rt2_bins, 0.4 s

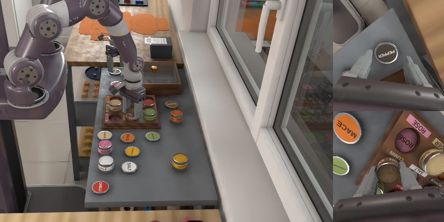R 407 -37 49, -1 1 -100, -70 71 1, 48. L 338 381 35, 0 0 -100, 70 71 0, 70. Base. Camera 376 -1296 893, 11 83 -55, 99 -9 6

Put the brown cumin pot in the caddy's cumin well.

0 128 128 127 128 128 128 70 128 128 128 128 128 128 65 128 128 128
